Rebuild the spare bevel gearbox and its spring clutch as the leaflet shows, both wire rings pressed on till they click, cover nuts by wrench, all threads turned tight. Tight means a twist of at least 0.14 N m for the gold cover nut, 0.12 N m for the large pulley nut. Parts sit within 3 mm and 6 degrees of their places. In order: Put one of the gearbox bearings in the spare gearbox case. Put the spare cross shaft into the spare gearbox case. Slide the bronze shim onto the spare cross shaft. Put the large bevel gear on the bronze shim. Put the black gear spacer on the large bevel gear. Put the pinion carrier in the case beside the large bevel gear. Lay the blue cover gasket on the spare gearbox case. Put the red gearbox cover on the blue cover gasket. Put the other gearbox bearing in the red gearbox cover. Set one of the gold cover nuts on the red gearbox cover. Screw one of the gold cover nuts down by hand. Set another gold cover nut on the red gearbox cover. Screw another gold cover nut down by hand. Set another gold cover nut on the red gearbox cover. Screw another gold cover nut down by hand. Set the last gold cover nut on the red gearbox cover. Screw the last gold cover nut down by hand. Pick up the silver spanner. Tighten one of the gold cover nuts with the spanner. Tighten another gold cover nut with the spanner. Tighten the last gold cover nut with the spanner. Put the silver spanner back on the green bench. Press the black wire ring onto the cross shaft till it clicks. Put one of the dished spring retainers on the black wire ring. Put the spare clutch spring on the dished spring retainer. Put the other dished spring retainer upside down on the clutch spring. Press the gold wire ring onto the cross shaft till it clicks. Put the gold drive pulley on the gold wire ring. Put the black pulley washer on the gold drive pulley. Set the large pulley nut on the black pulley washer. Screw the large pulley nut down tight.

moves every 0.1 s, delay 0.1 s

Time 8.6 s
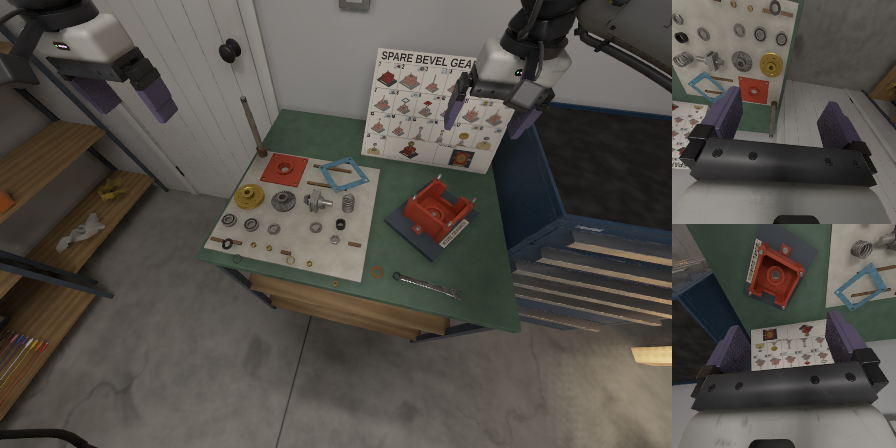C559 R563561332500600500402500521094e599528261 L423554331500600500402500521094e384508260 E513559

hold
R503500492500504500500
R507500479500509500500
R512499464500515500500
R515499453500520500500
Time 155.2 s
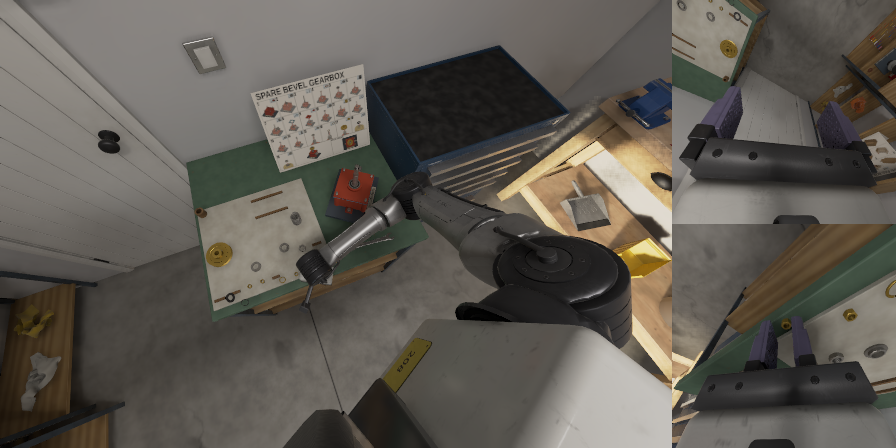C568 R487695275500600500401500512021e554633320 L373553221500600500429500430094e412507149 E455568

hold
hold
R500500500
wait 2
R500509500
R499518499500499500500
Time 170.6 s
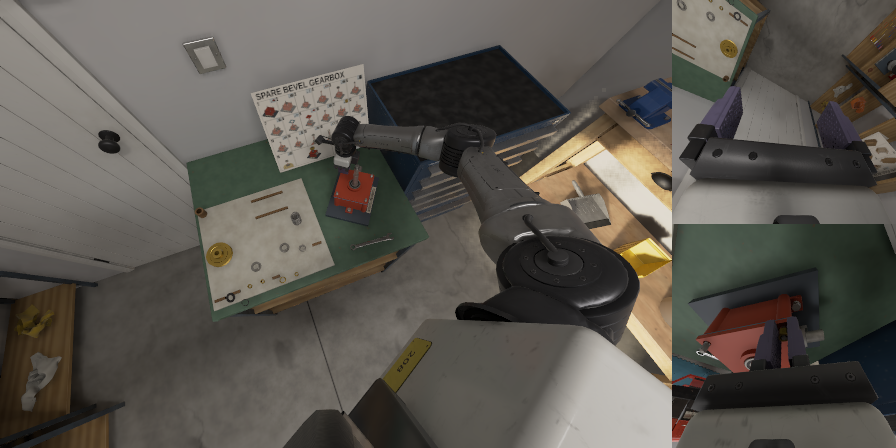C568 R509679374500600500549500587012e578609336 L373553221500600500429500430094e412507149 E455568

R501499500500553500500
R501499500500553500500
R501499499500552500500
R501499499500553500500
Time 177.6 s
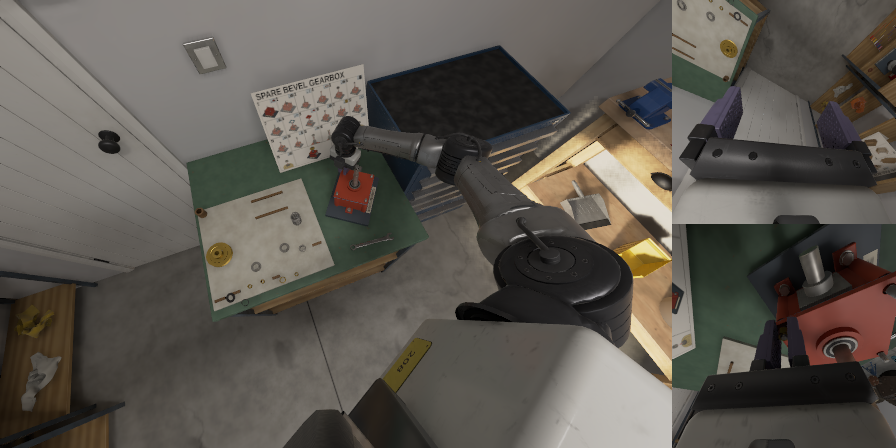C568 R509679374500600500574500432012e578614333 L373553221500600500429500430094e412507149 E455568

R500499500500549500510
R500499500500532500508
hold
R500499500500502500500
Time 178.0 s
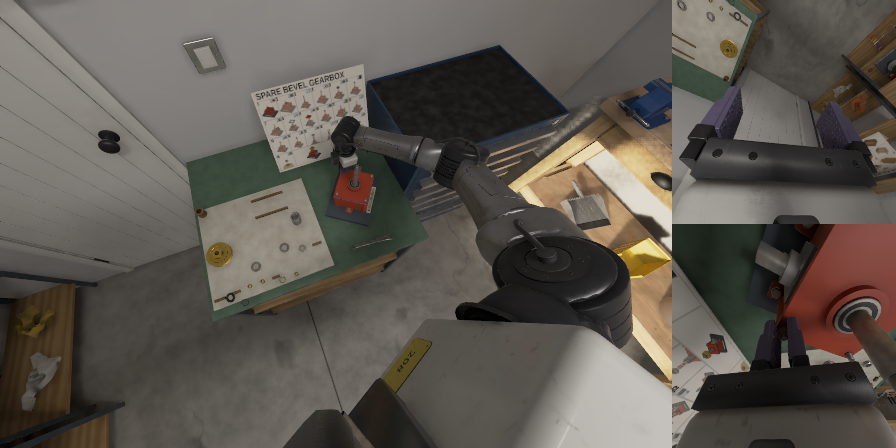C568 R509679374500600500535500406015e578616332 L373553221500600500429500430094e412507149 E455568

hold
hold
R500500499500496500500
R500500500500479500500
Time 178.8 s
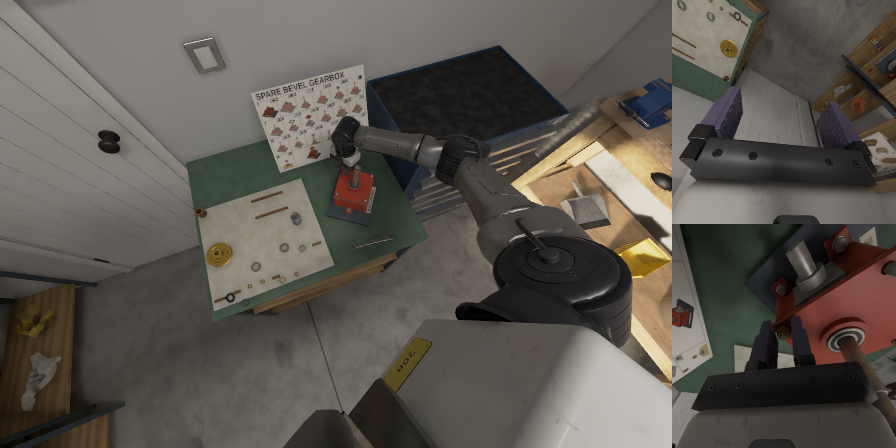C568 R509679373500600500585500448020e578614333 L373553221500600500429500430094e412507149 E455568

R501500500500447500500
R500500500500448500500
R500500500500448500500
R499500500500447500500
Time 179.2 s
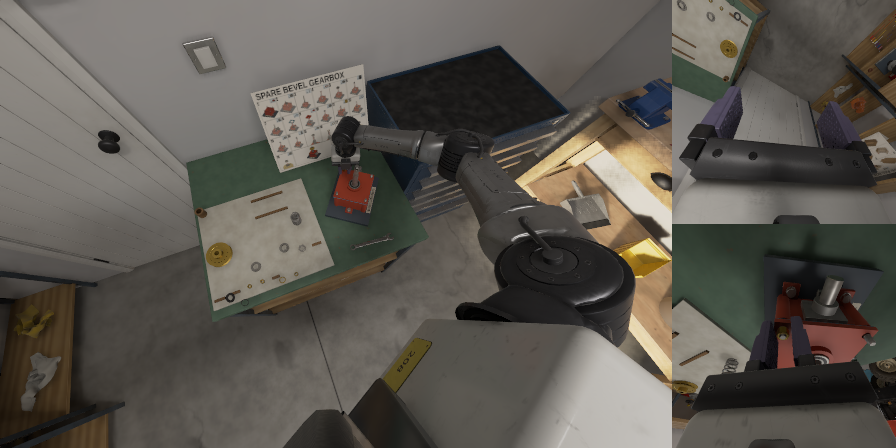C568 R509679373500600500598500521020e578611335 L373553221500600500429500430094e412507149 E455568

R500499500500447500500
R500500500500447500500
R500500500500447500500
R500500500500448500500
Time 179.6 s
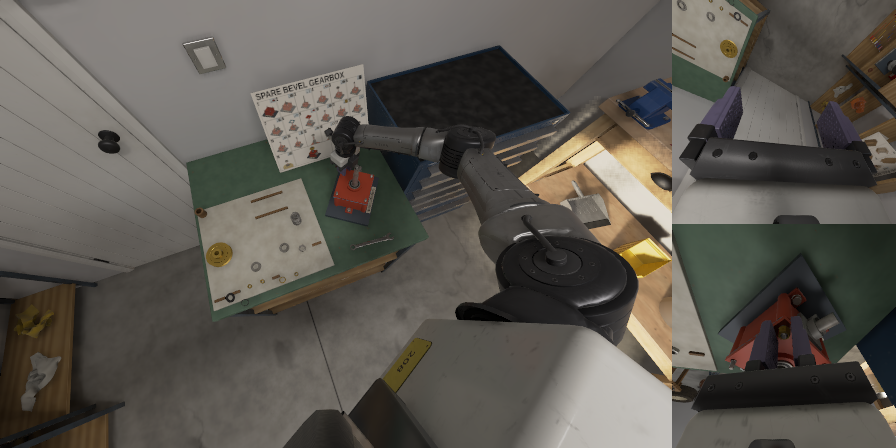C568 R509679373500600500556500583020e578609336 L373553221500600500429500430094e412507149 E455568

R500500501500448500500
R500500501500447500500
R500500500500447500500
R500500499500447500500
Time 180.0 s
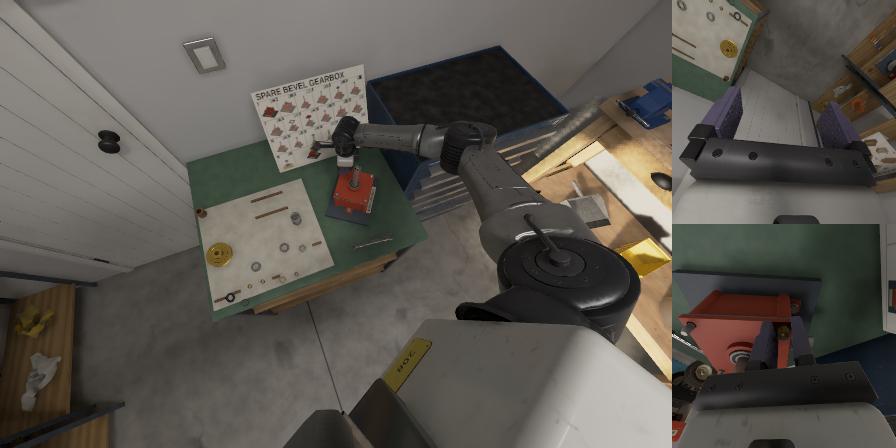C568 R509679374500600500483500599020e578607337 L373553221500600500429500430094e412507149 E455568

R500500500500448500500
R500499500500448500500
R500500500500447499500
R500500500500447500500
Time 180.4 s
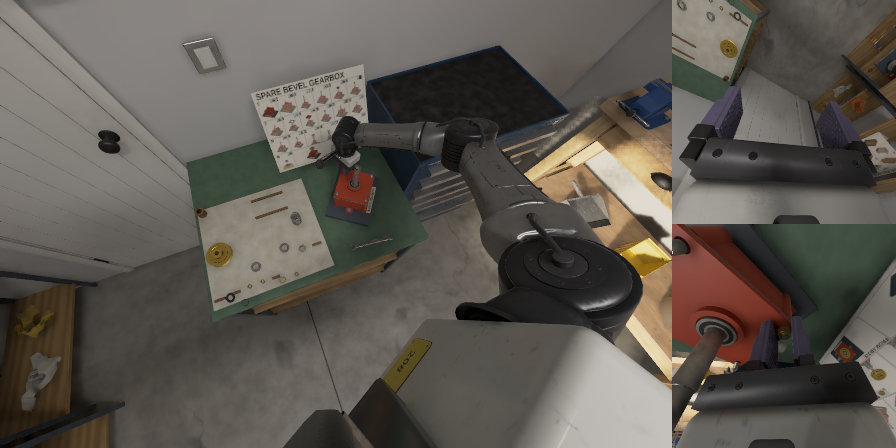C568 R509679373500600500420500560020e577605338 L373553221500600500429500430094e412507149 E455568

R500500500500451500500
R501500500500469500500
R500500500500488500500
hold
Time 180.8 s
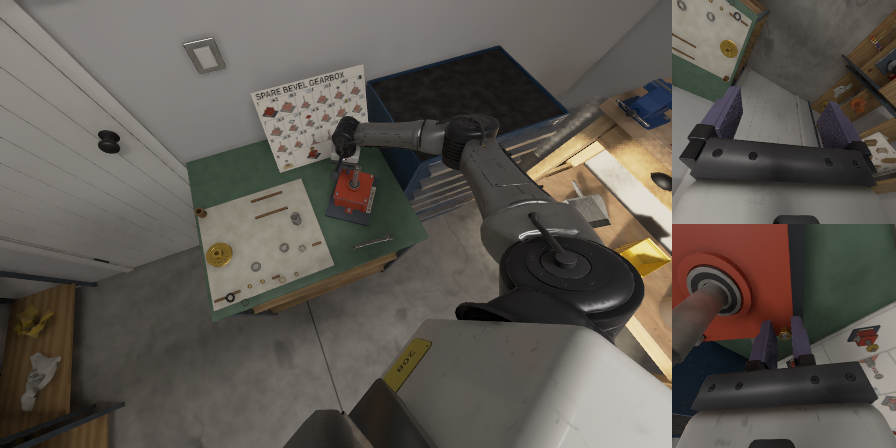C568 R509679373500600500401500517020e577604338 L373553221500600500429500430094e412507149 E455568

R500500500500500500488
R500500500
hold
hold
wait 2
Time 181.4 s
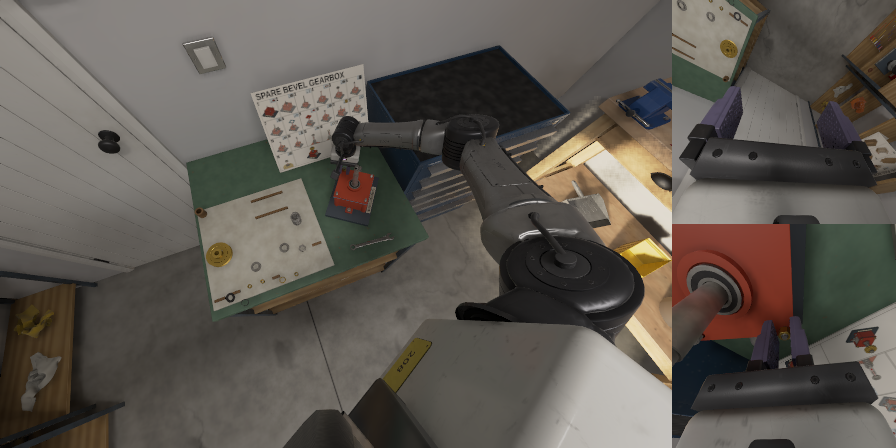C568 R509679373500600500401500517013e577604338 L373553221500600500429500430094e412507149 E455568

hold
hold
R501500500500521500500
R501500500500542500500
R501500500500552500500
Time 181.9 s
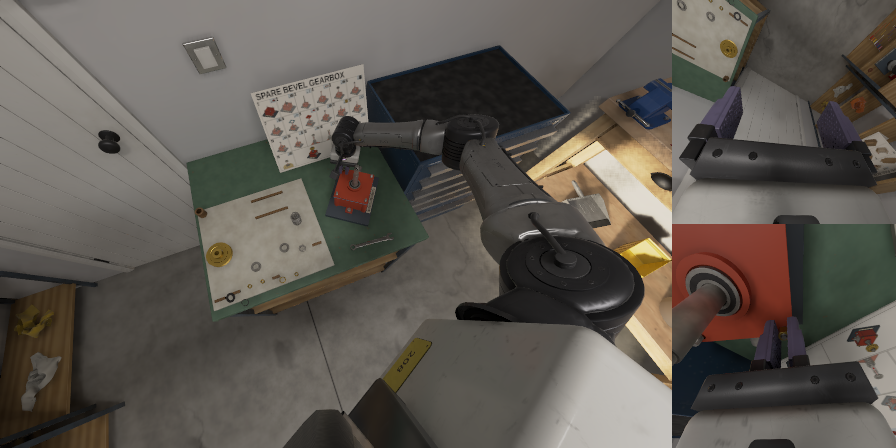C568 R509679373500600500407500536012e577604338 L373553221500600500429500430094e412507149 E455568

R501500500500553500500
R501500500500553500500
R501500500500553500500
R501500500500552500500
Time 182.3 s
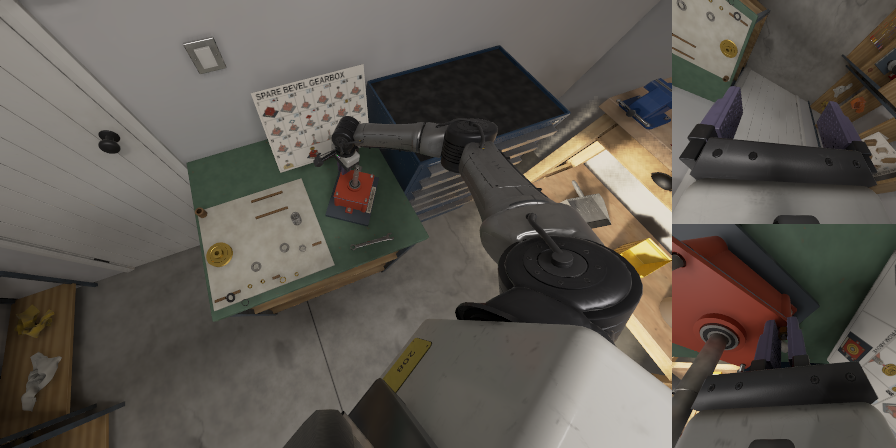C568 R509679374500600500457500590012e578606337 L373553221500600500429500430094e412507149 E455568

R501500500500553500500
R501500500500553500500
R501500500500553500500
R501500500500553500500
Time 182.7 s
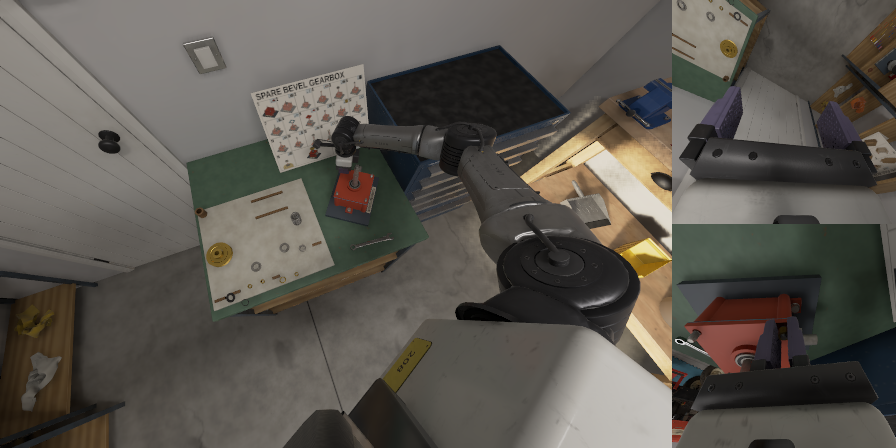C568 R509679374500600500531500595012e578609336 L373553221500600500429500430094e412507149 E455568

R501499500500552500500
R501499500500552500500
R501499500500552500500
R501499500500553500500
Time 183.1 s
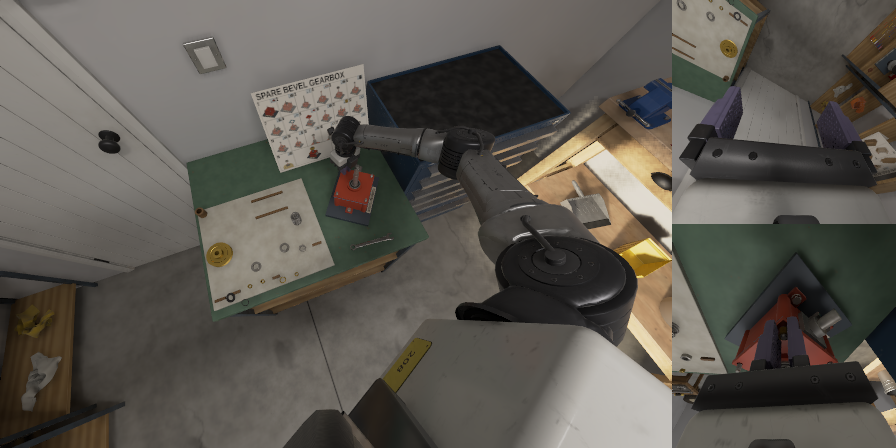C568 R509679374500600500588500548012e578611335 L373553221500600500429500430094e412507149 E455568

R501499499500553500500
R501499499500553500500
R501499499500553500500
R500499499499553500500
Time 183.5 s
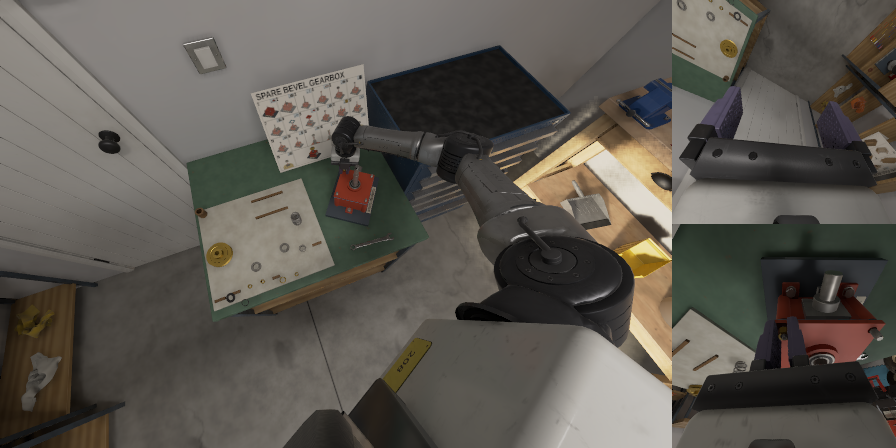C568 R509679374500600501596500474012e578614333 L373553221500600500429500430094e412507149 E455568

R500499500499553500500e499503498
R500499500500552500500
R501499500500549500510
R500499500500532500508
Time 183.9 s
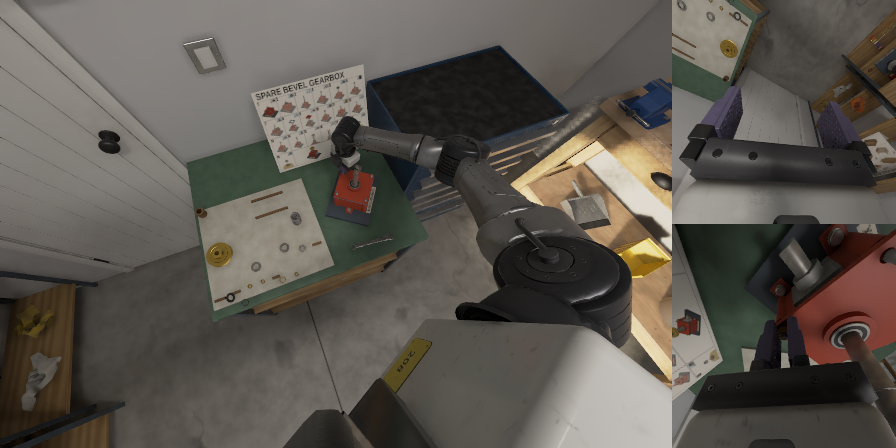C568 R509679374500600500552500415012e578616332 L373553221500600500429500430094e412507149 E455568

hold
hold
hold
hold
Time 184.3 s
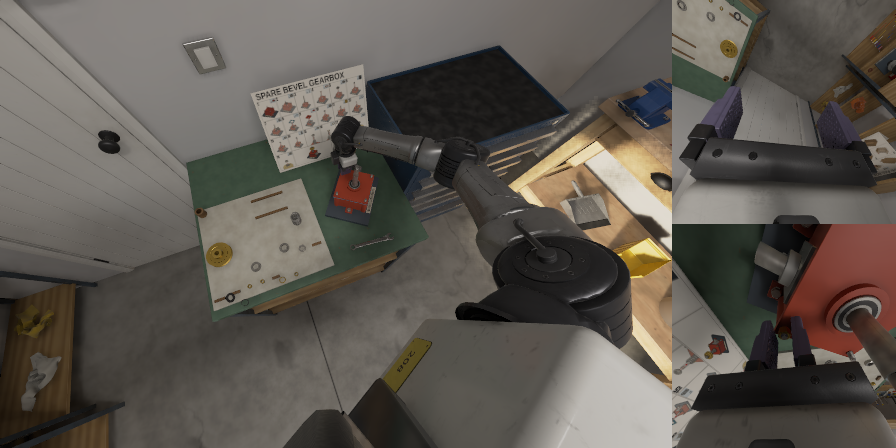C568 R509679374500600500535500406020e578616332 L373553221500600500429500430094e411507149 E455568

R500500499500497500500
R500500499500479500500
R500500500500460500500
R500500501500449500500
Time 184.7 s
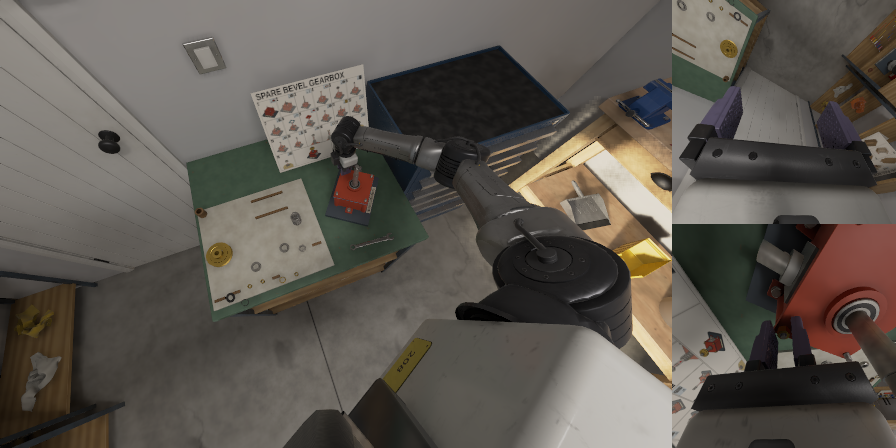C568 R509679373500600500553500415020e578615333 L373553221500600500429500430094e411507149 E455568

R500500501500447500500
R501500500500447500500
R500500500500448500500
R500500500500448500500
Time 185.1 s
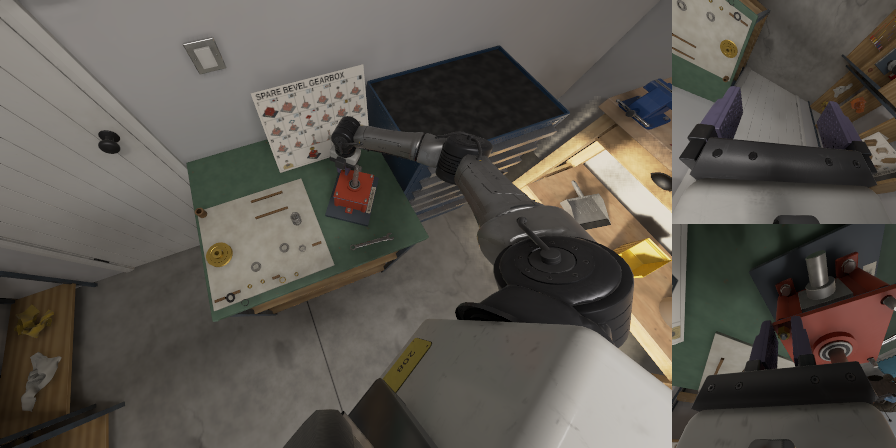C568 R509679373500600500597500474020e578612334 L373553221500600500429500430094e411507149 E455568

R500500500500447500500
R500499500500447500500
R500499500500447500500
R500500500500447500500
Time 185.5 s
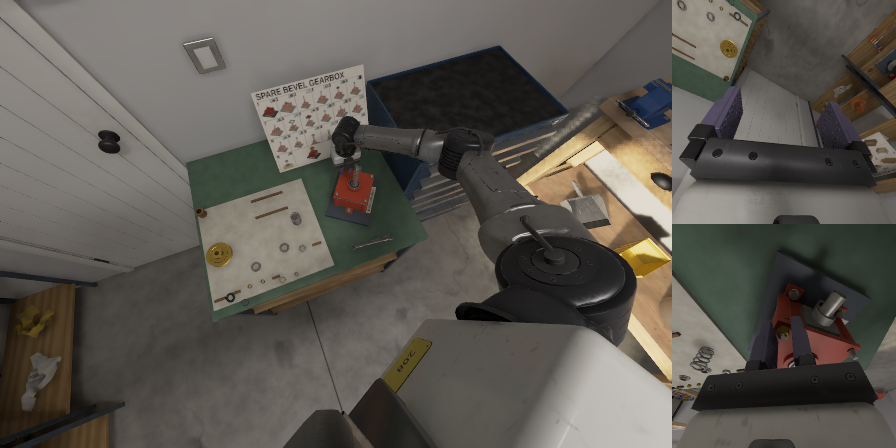C568 R509679374500600500588500548020e578610336 L373553221500600500429500430094e412507149 E455568

R500500500500448500500
R500500500500448500500
R500500500500448500500
R500500500500447500500
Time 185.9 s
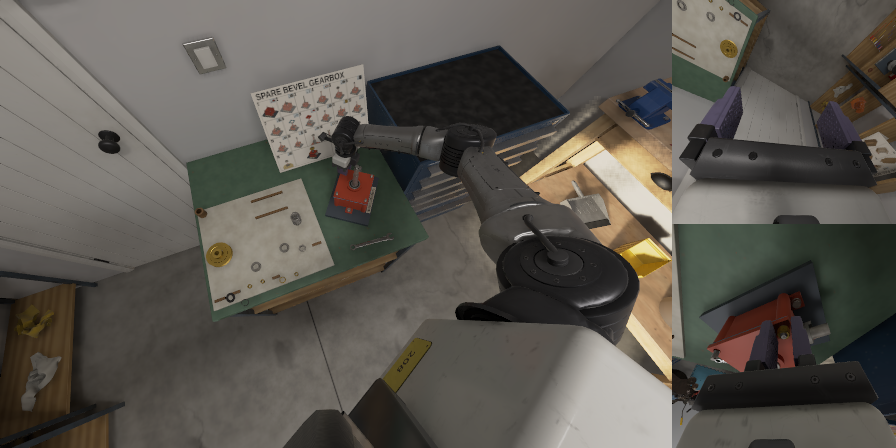C568 R509679374500600500530500595020e578607337 L373553221500600500429500430094e412507149 E455568

R500500500500447500500
R500500500500447500500
R500500500500448500500
R500500500500448500500
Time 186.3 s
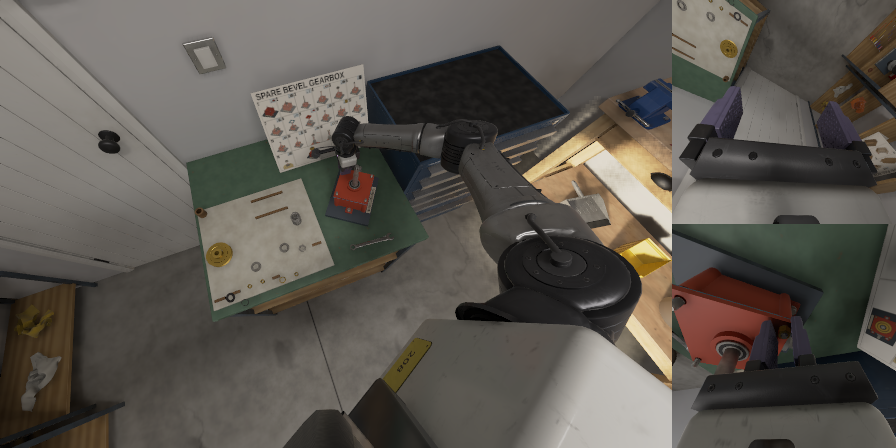C568 R509679374500600500456500590020e578606338 L373553221500600500429500430094e412507149 E455568

R500500500500447500500
R500499500500447500500
R500500500500451499500
R500500500500469499500
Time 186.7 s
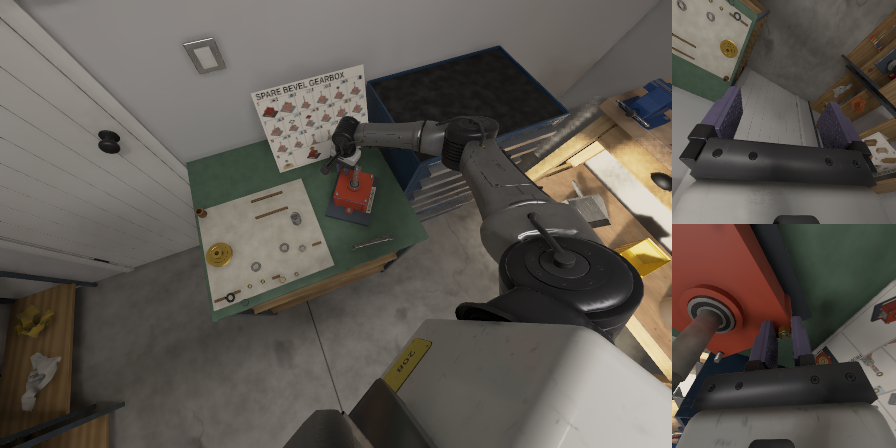C568 R509679373500600500406500535020e577604338 L373553221500600500429500430094e411507149 E455568

R500500500500488500500
hold
R500500500500500500487
hold
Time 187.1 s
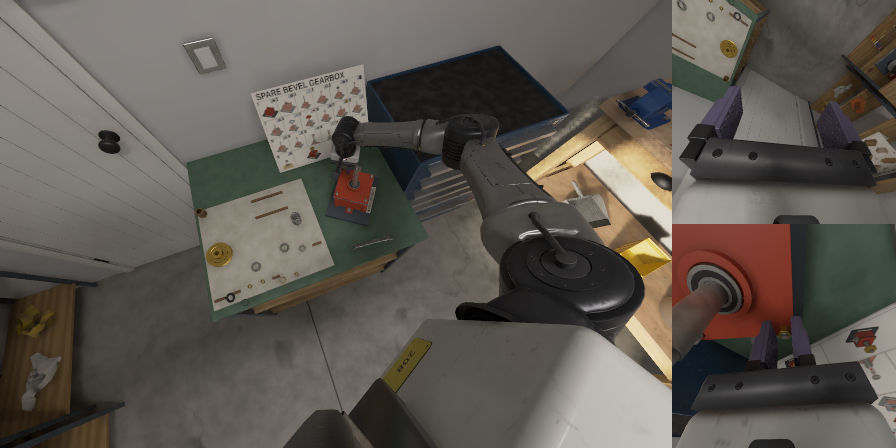C568 R509679373500600500401500517020e577604338 L373553221500600500429500430094e411507149 E455568

hold
hold
hold
hold
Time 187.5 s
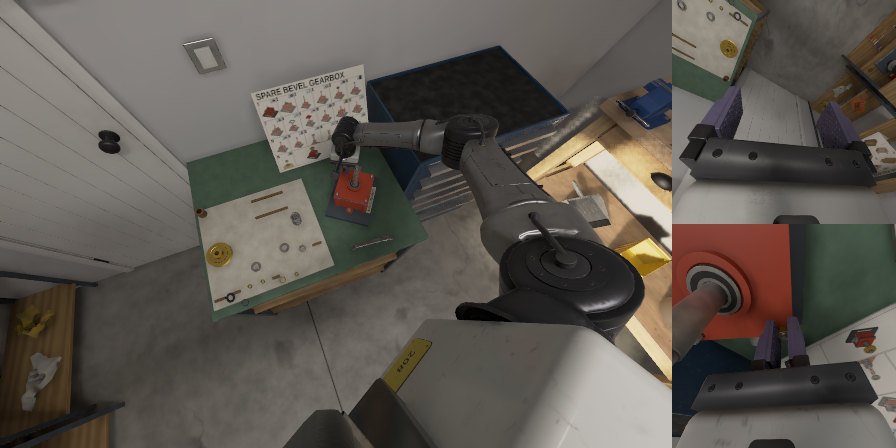C568 R509679373500600500401500517012e577604338 L373553221500600500429500430094e412507149 E455568

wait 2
R501500500500521500500
R501500500500542500500
R501500500500552500500
R501500500500553500500
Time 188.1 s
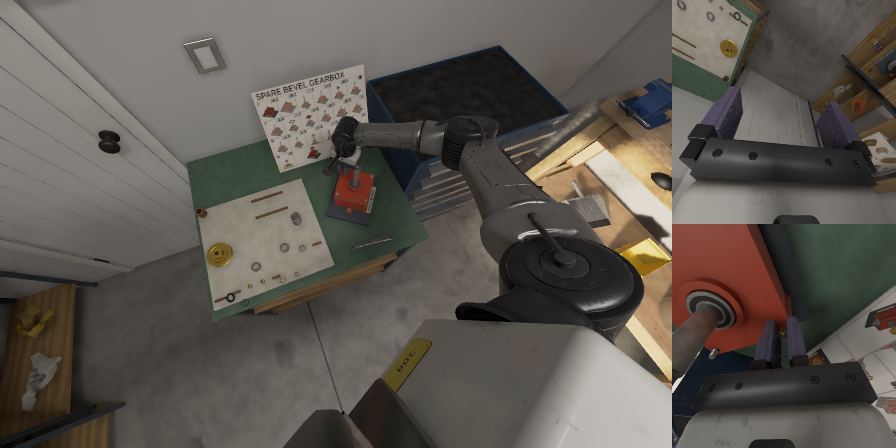C568 R509679373500600500420500560012e577605338 L373553221500600500429500430094e412507149 E455568

R501500500500553500500
R501500500500552500500
R501500500500553500500
R501500500500553500500
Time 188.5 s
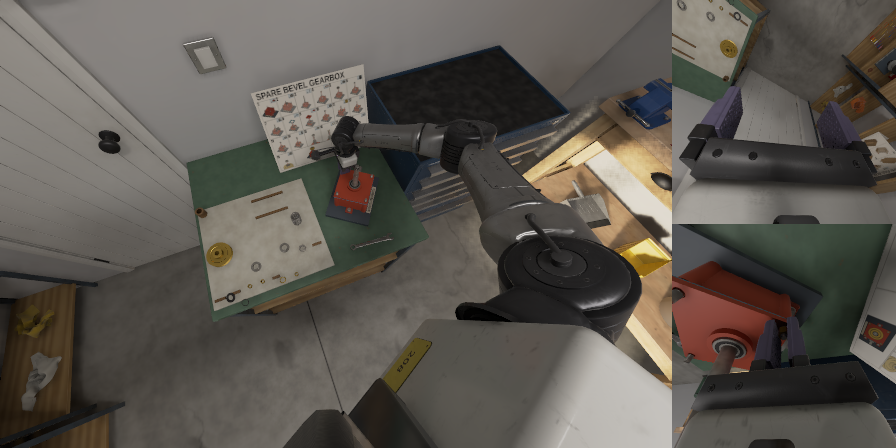C568 R509679374500600500484500599012e577607337 L373553221500600500429500430094e412507149 E455568

R501500500500553500500
R501500500500552500500
R501500500500553500500
R501500500500552500500
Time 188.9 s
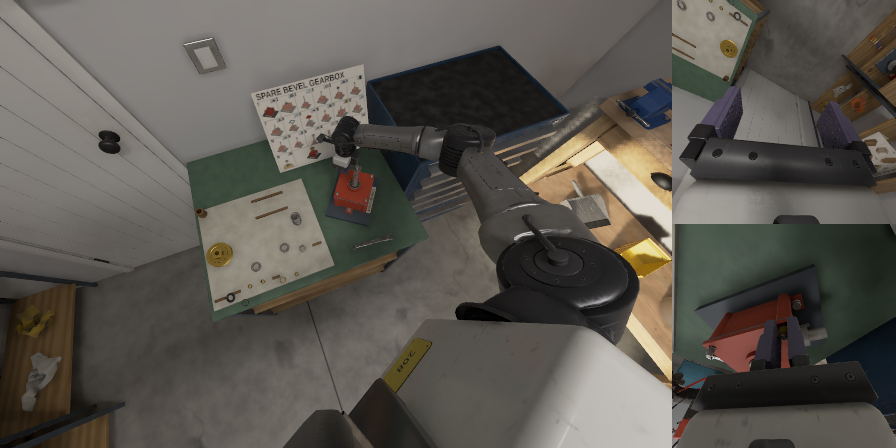C568 R509679374500600500557500582012e578609336 L373553221500600500429500430094e412507149 E455568

R501500500500553500500
R501500499500553500500
R501500499500553500500
R501499499500553500500
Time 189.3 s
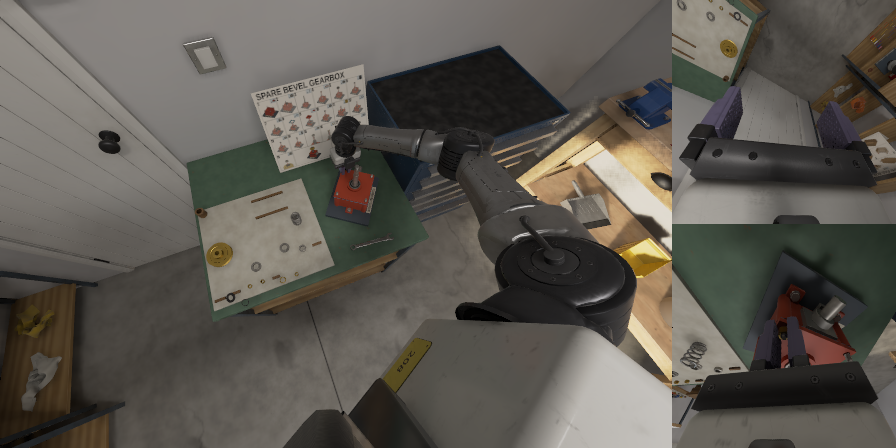C568 R509679374500600500598500521012e578611335 L373553221500600500429500430094e412507149 E455568

R501499499500553500500
R501499499500552500500
R500499499500552500500
R500499499500553500500
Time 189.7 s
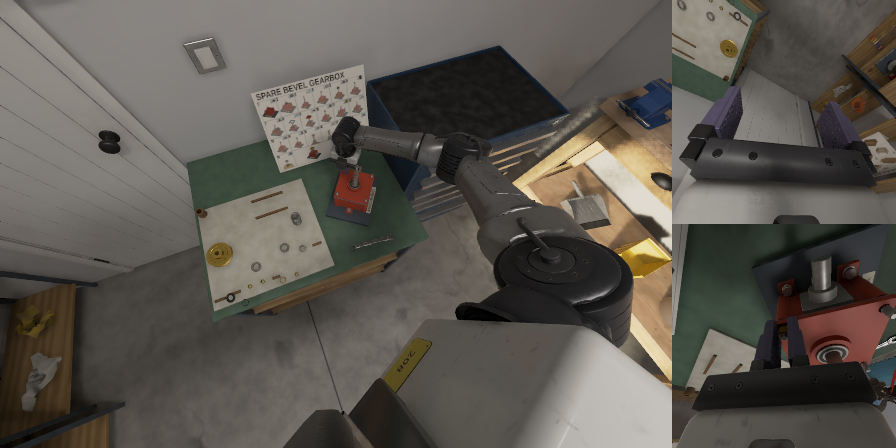C568 R509679374500600500585500448012e578614333 L373553221500600500429500430094e412507149 E455568

R500499499500553500500
R500499499499549500510e500503498
R500499499499532500508
hold
